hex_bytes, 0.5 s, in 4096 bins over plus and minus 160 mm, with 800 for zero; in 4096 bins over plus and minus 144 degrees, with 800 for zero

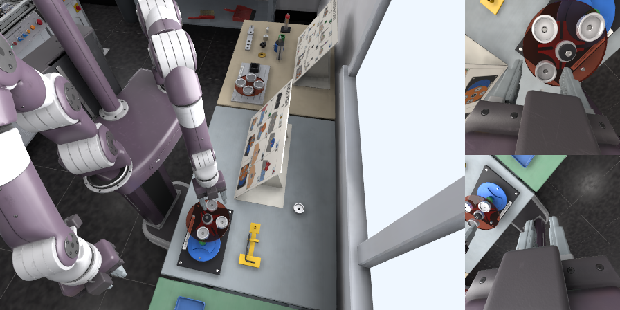R -280 606 84, 1 100 -1, -76 0 -65, 23. L -88 811 340, 7 98 -19, -95 1 -31, 60. Base. Camera 1737, -3 84 55, 100 3 0

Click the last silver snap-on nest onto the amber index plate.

8017FC7FF800800800C05B534385E17F87C08234D0800800800
